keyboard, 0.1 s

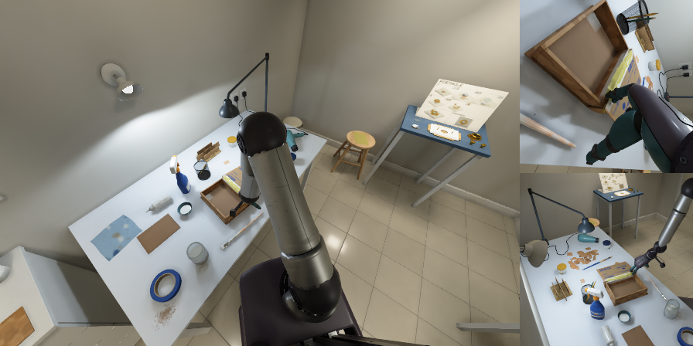R -42 770 475, 39 91 12, -65 18 74, 96, tips 15 -13 123, 24 105 124, 5 105 125, -10 40 66, -22 39 59. Base. Camera 850, 0 76 65, 100 0 0

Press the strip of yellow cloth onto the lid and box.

-
